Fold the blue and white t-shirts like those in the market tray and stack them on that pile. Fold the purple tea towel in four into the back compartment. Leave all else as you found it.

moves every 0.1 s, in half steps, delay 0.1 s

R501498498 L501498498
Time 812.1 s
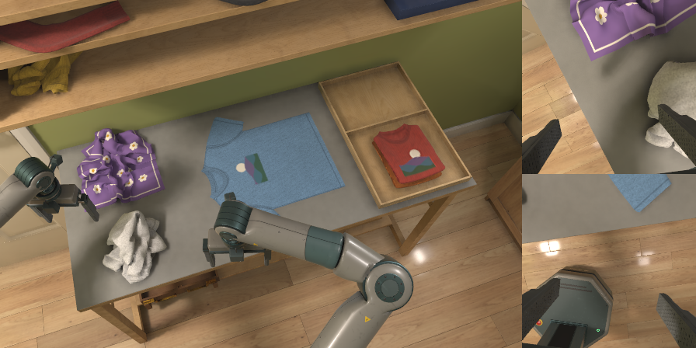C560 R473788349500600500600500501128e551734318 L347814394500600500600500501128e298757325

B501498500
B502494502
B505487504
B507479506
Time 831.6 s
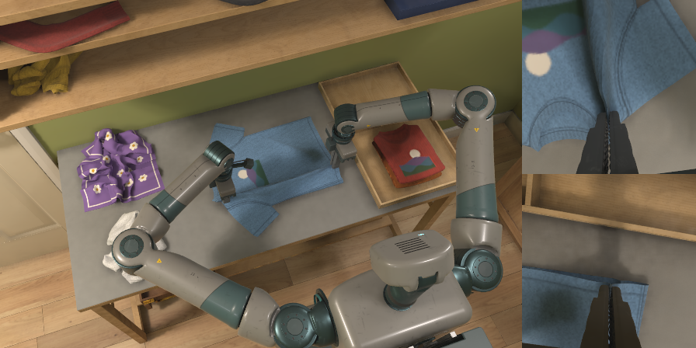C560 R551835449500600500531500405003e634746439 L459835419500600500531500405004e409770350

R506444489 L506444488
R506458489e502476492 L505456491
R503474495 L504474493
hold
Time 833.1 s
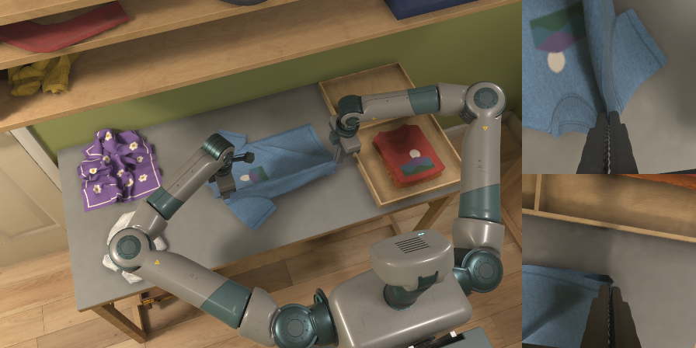C560 R552823446500600500531500405003e636739436 L460823416500600500531500405004e409765348

R518414453500502500500 L514414460500502500500e501458485
R520410449 L516408456e501460485
R518410448 L514408455e503458486
R519412447 L515410454497502501500e503458486
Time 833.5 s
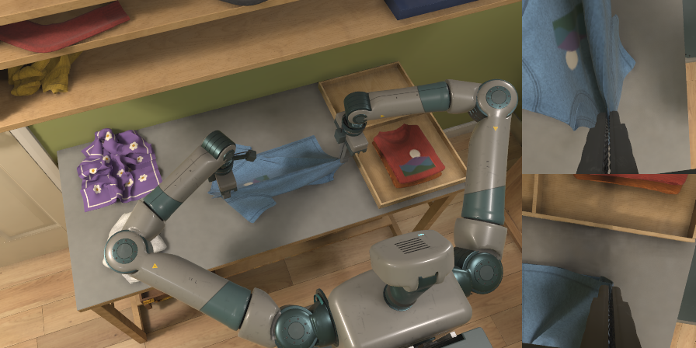C560 R555810439499600500530500405003e640731432 L462810410500600500531500405004e408758345

R519412447498502499500 L514412451
R520412445 L515412449
R520414445 L518414448500502500500e507446474
R521414443500502500500e517452464 L518414448e508440468
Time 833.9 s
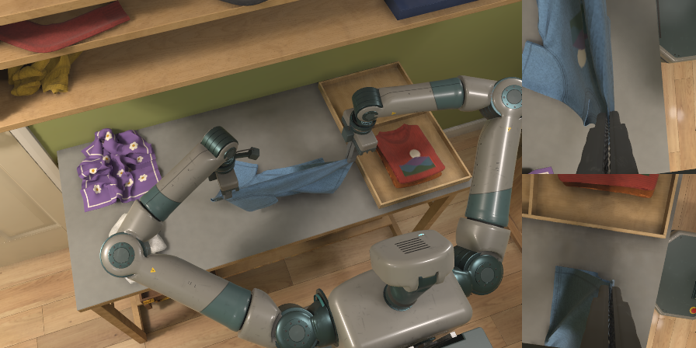C560 R557796430500600500529500404003e643723427 L463796402500600500530500405004e409751341

R521414441502502501500 L519412447502502501500e509438466
R521410441506502501500 L518408444504502502500e510438463
R521406439506500501500 L519404442505502503500e511434456
R521402439508500502500 L520400440508500502500e513438457
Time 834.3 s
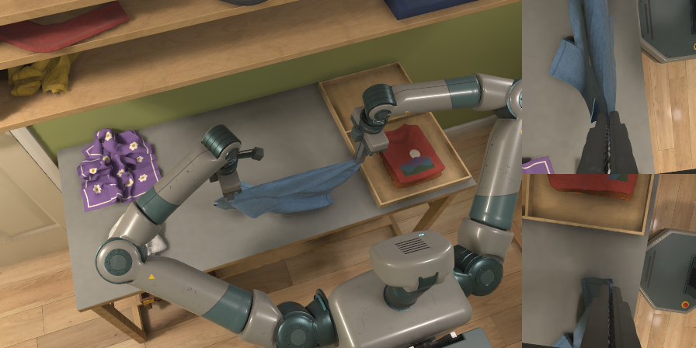C560 R560784423499600501528501404003e645717421 L466784395499600501529501404004e410743337

R522398437508500502500 L523398438508500502500e516434452
R522400437508500502500 L522400435508500502500e520434449
R522406435508500502500 L522406435507500504500e519440451
R522416435508500502500 L522414435507500504500e517450455
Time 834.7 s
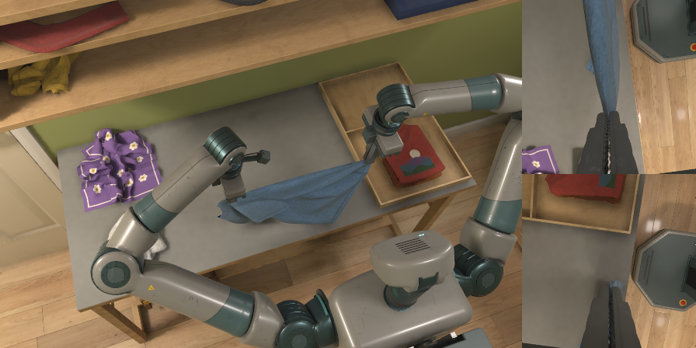C560 R563766411498600506528507404003e649706411 L469766384498600506529506404004e413730326

R523430433508500502500 L523428433507500504500
R522446435508500502500 L523444433507500504500
R523472433 L522472432
R522498435500500500500 L521498434502500501500
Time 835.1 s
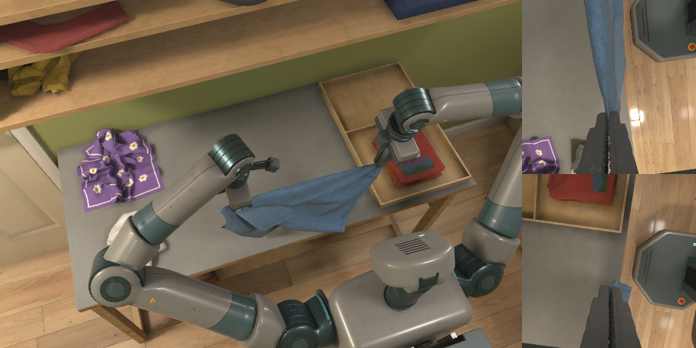C560 R566755401496599511528512405003e652700403 L472755373496599511529511405004e414724319

R520522445 L518522444496500498500
R515532458496500500500e509500496 L516532456
R509528473 L511528474
hold
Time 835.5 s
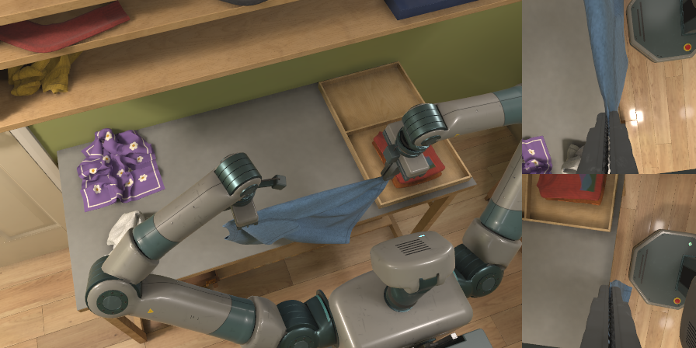C560 R569758392496599511528511405003e654700401 L475758365497599510529511405004e413726316

R504506493498500499500 L504504493498500499500
hold
hold
hold
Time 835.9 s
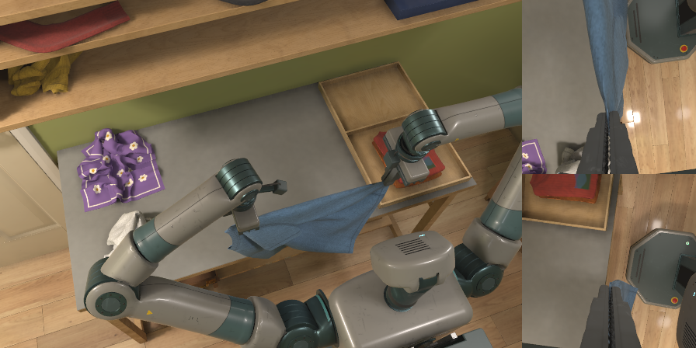C560 R569759391497599510528510405003e654700401 L475759364497600509529509405004e412726316

hold
hold
hold
hold
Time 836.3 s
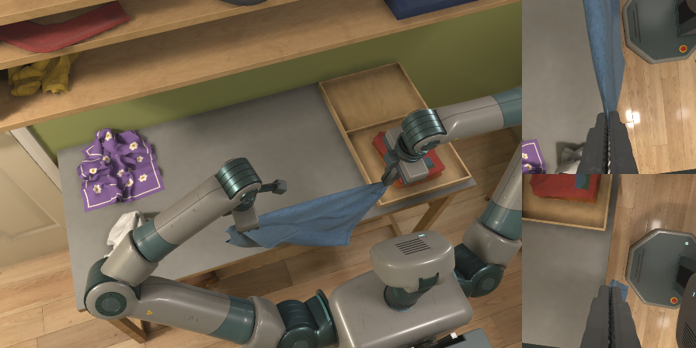C560 R569759391497599510528510405003e654700401 L475759364497600509529509405004e412726316

hold
hold
hold
hold
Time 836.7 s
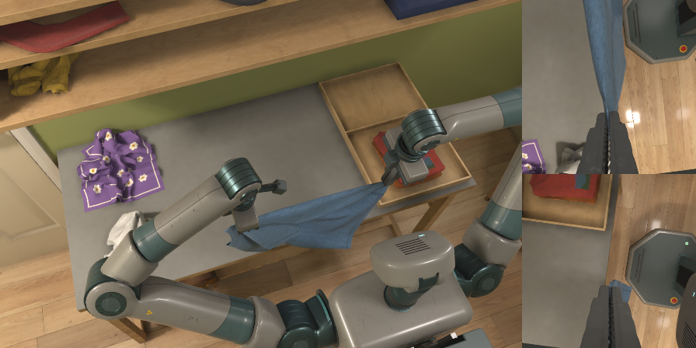C560 R569759391497599510528510405003e654700401 L475759364497600509529509405004e412726316

hold
hold
hold
hold
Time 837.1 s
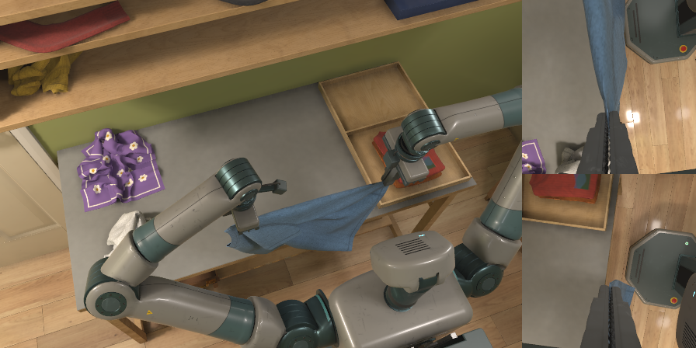C560 R569759391497599510528510405003e654700401 L475759364497600509529509405004e412726316

hold
hold
hold
hold
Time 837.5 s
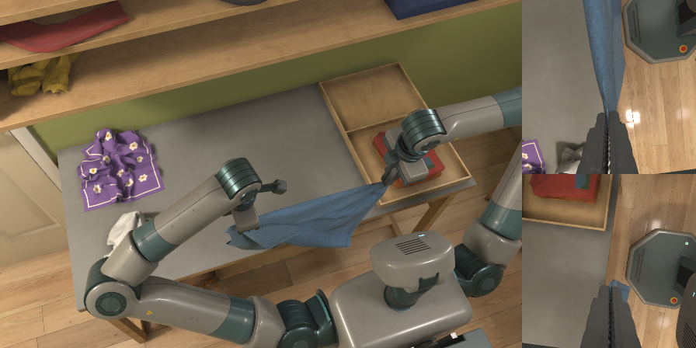C560 R569759391497599510528510405003e654700401 L475759364497600509529509405004e412726316

hold
hold
hold
hold
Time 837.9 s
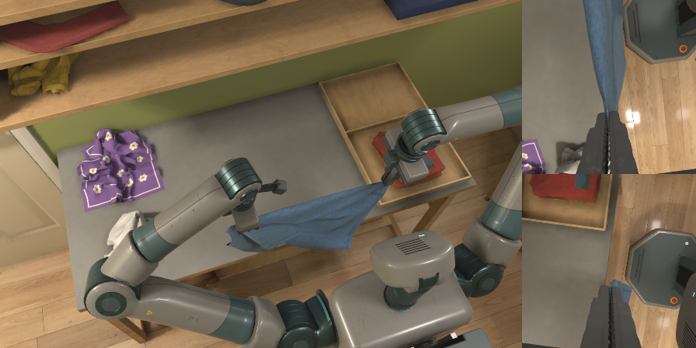C560 R569759391497599510528510405003e654700401 L475759364497600509529509405004e412726316

hold
R505510491496500500500 L504510493497500501500
R507524483492500498500 L506524485494500499500
R509546478487500495500 L508546477487500495500
